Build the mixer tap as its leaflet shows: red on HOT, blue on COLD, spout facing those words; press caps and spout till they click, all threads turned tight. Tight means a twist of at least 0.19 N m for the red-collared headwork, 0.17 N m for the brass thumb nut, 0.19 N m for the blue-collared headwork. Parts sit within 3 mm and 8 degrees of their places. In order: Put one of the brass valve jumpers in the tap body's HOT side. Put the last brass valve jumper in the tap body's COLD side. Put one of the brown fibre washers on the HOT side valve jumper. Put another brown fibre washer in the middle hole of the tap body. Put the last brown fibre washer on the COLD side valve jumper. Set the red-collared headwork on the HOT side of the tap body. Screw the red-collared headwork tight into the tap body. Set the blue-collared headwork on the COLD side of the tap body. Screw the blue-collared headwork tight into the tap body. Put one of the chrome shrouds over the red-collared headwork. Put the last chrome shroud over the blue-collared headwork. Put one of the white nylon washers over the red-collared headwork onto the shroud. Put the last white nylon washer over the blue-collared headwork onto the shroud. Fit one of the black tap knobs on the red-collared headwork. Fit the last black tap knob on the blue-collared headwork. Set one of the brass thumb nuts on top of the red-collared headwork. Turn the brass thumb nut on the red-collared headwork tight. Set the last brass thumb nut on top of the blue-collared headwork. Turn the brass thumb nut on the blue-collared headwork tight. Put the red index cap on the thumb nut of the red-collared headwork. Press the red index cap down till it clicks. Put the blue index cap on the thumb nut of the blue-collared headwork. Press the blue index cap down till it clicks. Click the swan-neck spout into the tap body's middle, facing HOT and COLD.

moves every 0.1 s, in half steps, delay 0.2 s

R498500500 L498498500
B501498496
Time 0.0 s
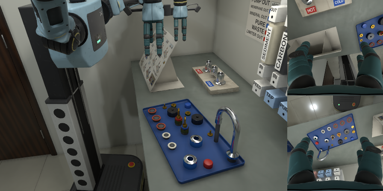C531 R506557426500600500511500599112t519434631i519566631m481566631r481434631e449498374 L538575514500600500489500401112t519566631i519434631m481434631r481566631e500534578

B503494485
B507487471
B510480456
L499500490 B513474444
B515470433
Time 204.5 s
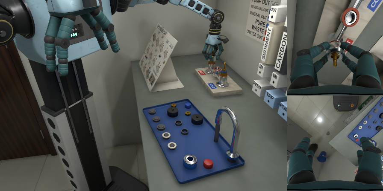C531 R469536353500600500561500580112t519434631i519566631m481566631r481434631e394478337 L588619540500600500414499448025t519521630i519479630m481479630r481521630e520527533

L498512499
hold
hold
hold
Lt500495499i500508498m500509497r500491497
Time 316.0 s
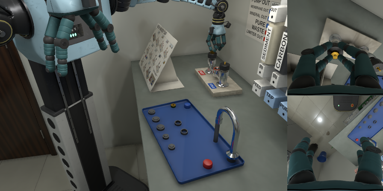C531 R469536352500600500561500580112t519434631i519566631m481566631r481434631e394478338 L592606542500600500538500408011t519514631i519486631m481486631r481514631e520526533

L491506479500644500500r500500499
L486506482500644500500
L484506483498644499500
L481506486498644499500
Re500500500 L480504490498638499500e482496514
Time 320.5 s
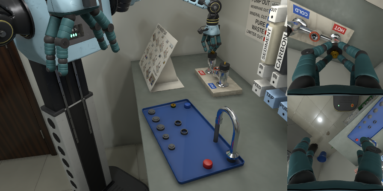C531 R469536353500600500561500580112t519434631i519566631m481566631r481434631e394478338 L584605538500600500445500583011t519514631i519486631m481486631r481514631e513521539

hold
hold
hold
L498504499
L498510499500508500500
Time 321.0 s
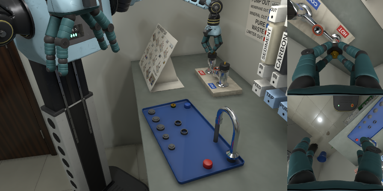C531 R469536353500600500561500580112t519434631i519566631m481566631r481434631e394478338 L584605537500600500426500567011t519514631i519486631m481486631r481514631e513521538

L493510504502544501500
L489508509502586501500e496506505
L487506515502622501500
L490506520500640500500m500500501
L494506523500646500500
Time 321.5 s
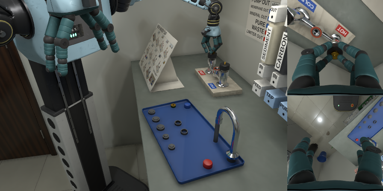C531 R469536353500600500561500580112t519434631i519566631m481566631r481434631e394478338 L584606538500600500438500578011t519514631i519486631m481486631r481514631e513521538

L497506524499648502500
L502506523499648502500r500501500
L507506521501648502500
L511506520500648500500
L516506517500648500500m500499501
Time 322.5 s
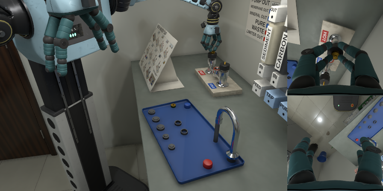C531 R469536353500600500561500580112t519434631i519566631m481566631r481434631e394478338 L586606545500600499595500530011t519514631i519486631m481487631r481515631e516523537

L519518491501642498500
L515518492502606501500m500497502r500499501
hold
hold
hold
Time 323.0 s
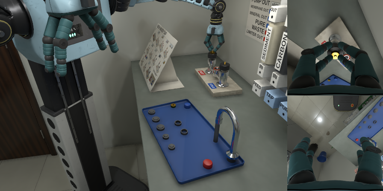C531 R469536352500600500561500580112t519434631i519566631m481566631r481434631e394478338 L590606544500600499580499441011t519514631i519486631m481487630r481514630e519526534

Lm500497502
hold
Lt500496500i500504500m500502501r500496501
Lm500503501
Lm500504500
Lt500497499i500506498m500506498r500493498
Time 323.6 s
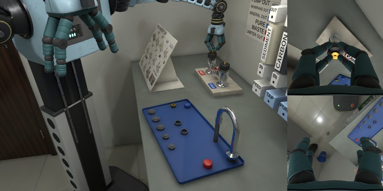C531 R469537352500600500561500580112t519434631i519566631m481566631r481434631e394478338 L591606544500600499573500432010t519513631i519487631m481487631r481514631e520526533

Lt500489495i500517492m500519492r500481492
Lt500482491i500527484m500530484r500470484
Lt500483490i500525483m500531482r500469482
Lt500489494i500517490m500523488r500477488
L500518500502506499500t500497498i500507496m500514494r500486494
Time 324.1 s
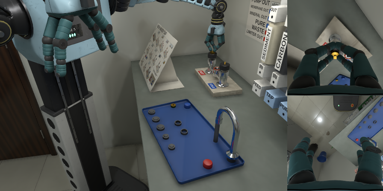C531 R469537352500600500561500580112t519434631i519566631m481566631r481434631e394478338 L591606544500600499573500432000t519506629i519496628m481488630r481512630e520526533

L501518496501530498500t500504501i500497501m500505499r500495499
L504518493501560498500i500496501
L507518490500582500500r500495499
L506518487502594501500t500496498i500505497m500511496r500488496
L504518485502596501500t500485492i500522487m500527486r500473486
L502518484502594499500t500475484i500535473m500540471r500460471
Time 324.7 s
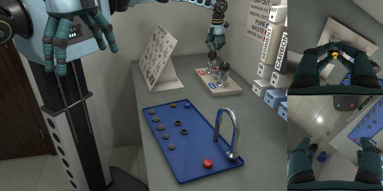C531 R469536352500600500561500580112t519434631i519566631m481566631r481434631e394478338 L592606543500600499551499414001t519509630i519492629m481488630r481512630e520526533

L501518488501570498500i500533473m500541470r500459469
L500518492501542498500t500483489i500525481m500535477r500465477
Lt500490494i500517488m500528485r500472485
Lt500496497i500508494m500519491r500481491
Lt500502501i500499500m500510497r500490497
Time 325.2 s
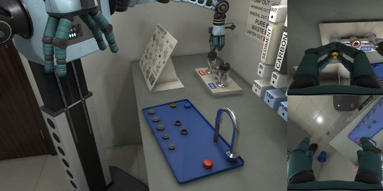C531 R469536352500600500561500580112t519434631i519566631m481566631r481434631e394478338 L592606541500600500505500400000t519506628i519496627m481488630r481512630e521527532

Lt500506502i500493502m500505499r500495499
hold
L498518499498508499500t500503501i500496501m500505499
L499518496498532499500t500485493i500521488m500527486r500474486
L498518491500552500500t500471481i500538469m500543467r500458467
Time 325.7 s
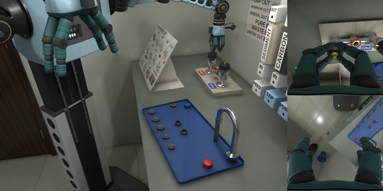C531 R469536352500600500561500580112t519434631i519566631m481566631r481434631e394478338 L592606541499600500504500400005t519512629i519491629m481488630r481511630e521527532

L498518491501548498500t500469476i500540460m500548455r500453455
L499518496501532498500t500476483i500532471m500544464r500456464
L499518498t500482488i500526479m500539472r500462472
Lt500488493i500518487m500533481r500468481
L500518500498504499500t500494496i500510493m500525487r500476487
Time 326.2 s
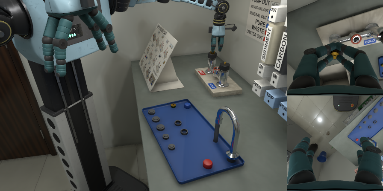C531 R469536352500600500561500580112t519434631i519566631m481566631r481434631e394478338 L592606540499600501481501402000t519506627i519497626m481488630r481511630e521527532

Lt500500499i500502499m500517494r500485494
Lt500506502i500492503m500507498r500494498
Lt500506503i500491504m500505499r500496499
Lt500503502i500494502m500508498r500493498
L499518498498510499500t500485492i500520487m500529484r500472484
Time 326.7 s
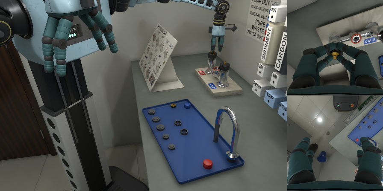C531 R469536352500600500561500580112t519434631i519566631m481566631r481434631e394478338 L592606540499600500480500402001t519510628i519494627m481488630r481511630e521527532

L497518495498534499500t500471480i500538467m500544465r500457465
L496518491498552499500t500470477i500539461m500548455r500453455
L496518493499548498500t500476483i500532470m500546460r500455460
L497518495t500482488i500526479m500542469r500459469
L499518498498516499500t500487492i500519486m500536477r500465477
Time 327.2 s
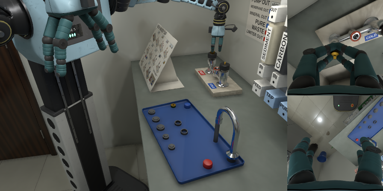C531 R469536352500600500561500580112t519434631i519566631m481566631r481434631e394478338 L592606539499600501465500406000t519506626i519497624m481488630r481511630e521527532

Lt500493496i500512493m500529485r500473485
Lt500499499i500503498m500520491r500481491
Lt500505503i500494503m500511497r500490497
Lt500508504i500489505m500505499r500496499
L499518498498508499500
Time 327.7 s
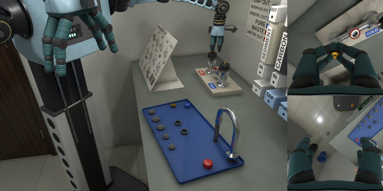C531 R469536352500600500561500580112t519434631i519566631m481566631r481434631e394478338 L592606539499600501457500410000t519508626i519496624m481488630r481511630e521526533

L497518495498532499500t500488493i500516490m500527486r500474486
L496518493498552499500t500471481i500537470m500543467r500459468
L496518493498550499500t500468475i500541459m500549454r500453455
Lt500476483i500532470m500547459r500455460
Lt500482488i500525479m500543468r500459469
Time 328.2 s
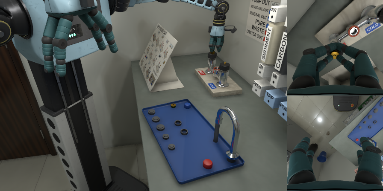C531 R468536352500600500561500580112t519434631i519566631m481566631r481434631e394478338 L591606538499600501444500417000t519506626i519497624m481487630r481511630e520526533

Lt500487492i500519486m500537476r500465477
Lt500493497i500511493m500530484r500472485
Lt500498500i500503498m500522490r500481491
Lt500504503i500494503m500512496r500490497
L501518498496504499500t500508504i500489506m500506499r500497500
Li500490505
Lt500497499i500503499m500515495r500487495
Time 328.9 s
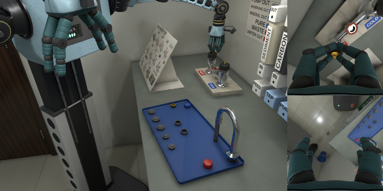C531 R468536352500600500561500580112t519434631i519566631m481566631r481434631e394478338 L591606538499600501437501423000t519509627i519496624m481487630r481511630e520526533

L498500493498504499500t500496498i500505498m500512496r500491496
L490476485498506499500t500504500i500496501m500501499r500501499
L465470455498514499500t500515502i500483504m500492500r500511501
L430476416496522499500t500515503i500482504m500490500r500514502e443458542
L397492384498530499500e439460541
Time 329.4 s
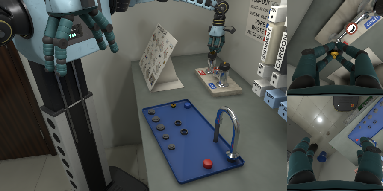C531 R469536353500600500561500580112t519434631i519566631m481566631r481434631e394478338 L591606537499600501435500424003t519512628i519492627m481486631r481510629e519525534

L381510369498534499500t500503501r500507501
L378526365498534499500i500498500
L380538365498534501500t500499500
L382544364498532501500i500501500
L380546363498532501500
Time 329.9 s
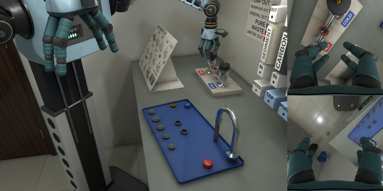C531 R469536352500600500561500580112t519434631i519566631m481566631r481434631e394478338 L574605517501600501423501437035t519526631i519475631m481476631r481523631e509518541

L380548365498532501500
L378550364498532501500t500499499
L381554367498530501500t500499500
L383560368498528501500
L390566374498526501500
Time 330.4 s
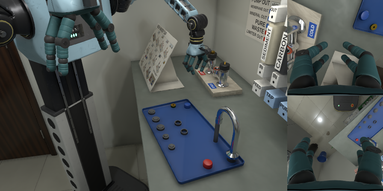C531 R469536353500600500561500580112t519434631i519566631m481566631r481434631e394478338 L552614491500600501411501455033t519525631i519475631m481476631r481524631e510518540

L396572382498522501500
L413574401498516501500
L433572426e546572440
L457556455500504500500
hold
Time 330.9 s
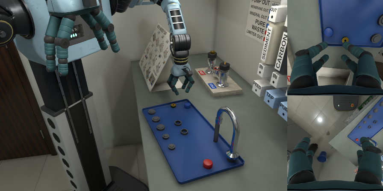C531 R469536353500600500561500580112t519434631i519566631m481566631r481434631e394478338 L532627467500600501404500470032t519524631i519475631m481476631r481524631e522531531

hold
hold
hold
hold
hold
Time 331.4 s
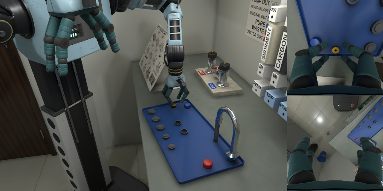C531 R469536353500600500561500580112t519434631i519566631m481566631r481434631e394478338 L527634461500600501404500472032t519524631i519475631m481476631r481524631e526538525

hold
hold
L499502502
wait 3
L496504499498500499500
L495512496
L495522496
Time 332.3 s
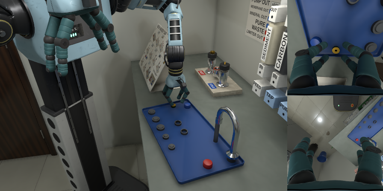C531 R469536353500600500561500580112t519434631i519566631m481566631r481434631e394478338 L527635461500600501404500472032t519524631i519475631m481476631r481524631e526538525

L494528498
L496532499
L498532499
L498528501
L498522501
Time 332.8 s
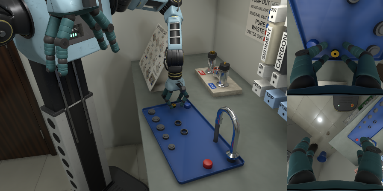C531 R469536353500600500561500580112t519434631i519566631m481566631r481434631e394478338 L526639461500600500404500472032t519524631i519475631m481476631r481524631e526540524

hold
hold
hold
hold
Lt500498499m500501500r500499500
Lt500494500i500509501m500504501r500495500
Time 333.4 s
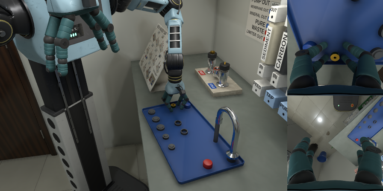C531 R469536353500600500561500580112t519434631i519566631m481566631r481434631e394478338 L526643461500600500404500472032t519524631i519475631m481476631r481524631e527542522

Lm500504500
Lt500495500i500504500m500505500r500495500
Lt500496500i500504500m500506500r500495500
Lm500505500
Lt500497499i500506498m500504498r500495498
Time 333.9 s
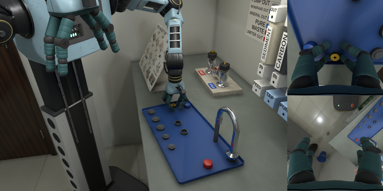C531 R469536353500600500561500580112t519434631i519566631m481566631r481434631e394478338 L526643461500600500404500472020t519518631i519481631m481480631r481519631e527542522

Lt500495498i500510497m500509497r500491497
Lt500499500i500501500m500504500r500497500
L501486502500494500500t500501501i500497501m500504500r500497500
L505468504500482500500m500505500r500496500
L518452511500452500500i500497501
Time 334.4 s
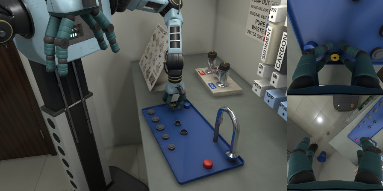C531 R469536353500600500561500580112t519434631i519566631m481566631r481434631e394478338 L526643461500600500404500472009t519514630i519488630m481481631r481518631e527542522

L530444519500414500500m500506499r500494499
L543444526500382500500m500506498
L548448530500366500500m500507498r500493498
L552452531501358498500
L554456531501356498500m500508498r500492497
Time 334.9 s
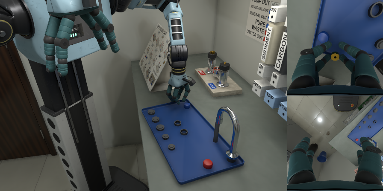C531 R469536353500600500561500580112t519434631i519566631m481566631r481434631e394478338 L531634464500600500427500432014t519515631i519484631m481482632r481519632e525537526

L554458531501356498500m500508497
L553460533500356500500m500509497r500491497
L553460533500356500500r500491497
L553460533500356500500m500509497
L553462533502356501500m500510497r500490497
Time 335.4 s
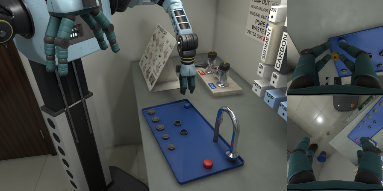C531 R469536353500600500561500580112t519434631i519566631m481566631r481434631e394478338 L542626470500600500515500401014t519515631i519484631m481482632r481518632e522530531

L554462531502356501500m500510496r500489496
L554462531500356500500m500511496
L554462531500356500500
L555462534500356500500r500488496
L555462534500356500500m500512496
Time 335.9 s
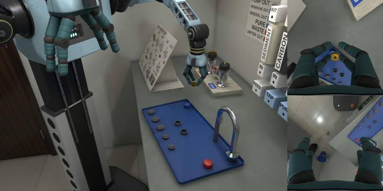C531 R469536353500600500561500580112t519434631i519566631m481566631r481434631e394478338 L553618477500600500590500457014t519515631i519484631m481482632r481518632e519526534

L557464534500356500500r500488495
L557464534502356501500m500513495r500487495
L559464535502356501500
L559464535502356501500m500514495r500486495
L559464535501356498500
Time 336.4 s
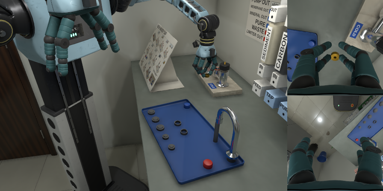C531 R469536353500600500561500580112t519434631i519566631m481566631r481434631e394478338 L564611483499600500586501551014t519515631i519484631m481482632r481518631e518523535

L560466537501356498500
L564466538501356498500m500515494r500485494
L565466541500356500500
L568472540500370500500
L567482541500394500500m500516494r500484494
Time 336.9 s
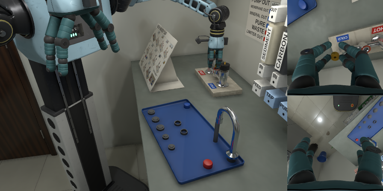C531 R469536353500600500561500580112t519434631i519566631m481566631r481434631e394478338 L577605491499600500506500600014t519515631i519484631m481482632r481518631e519523534

L554490531502428499500
L533496522502460499500
Lm500517494r500483494
Lm500517493
Lr500483493
